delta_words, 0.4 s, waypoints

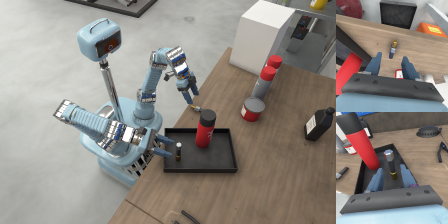R 1 772 435, 93 34 -17, -18 0 -98, 47. L 116 775 717, 39 89 -23, 50 0 87, 56. Camera 1781, 0 78 63, 100 1 0

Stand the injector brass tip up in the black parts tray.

R left 88 up 17 near 11 tipaway 0 L right 0
